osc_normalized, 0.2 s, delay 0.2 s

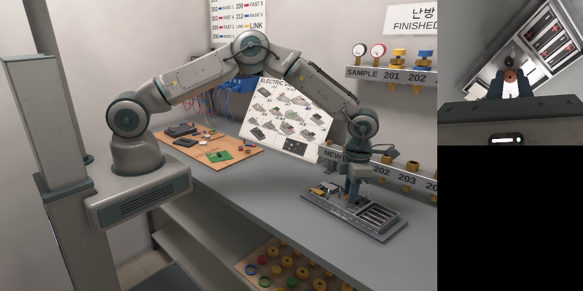R 492 -464 40, 0 0 -100, -72 -70 0, 23. Base. Camera -220 -750 511, 57 72 -40, 77 -64 -5

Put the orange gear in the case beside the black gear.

[0.000, -0.001, -0.019, 0.000, 0.000, 0.000, 0.67, 0.000, 0.000, 0.000]
